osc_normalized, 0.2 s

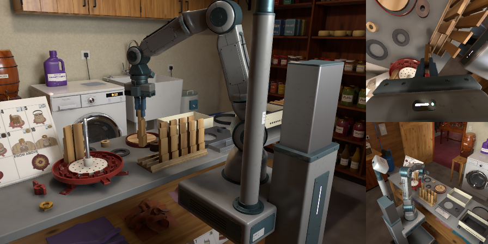R 437 194 968, 0 0 -100, -85 -53 0, 9. Base. Camera -539 772 1265, 74 -61 -28, -63 -78 1

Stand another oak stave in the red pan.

[0.074, 0.163, 0.007, -0.003, 0.001, 0.500, 0.99, 0.000, 0.000, 0.000]
